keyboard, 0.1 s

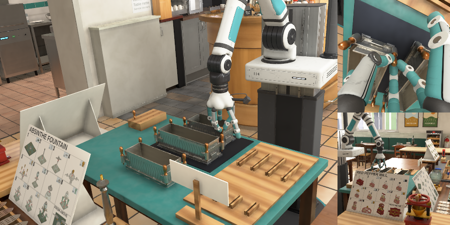R 153 564 1230, 0 100 0, -97 0 -24, 6, tips 0 -11 146, 89 -29 145, 7 10 146, -6 9 147, -89 -29 145. Base. Camera 1497, -3 37 93, 100 9 0

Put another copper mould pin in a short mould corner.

> z5
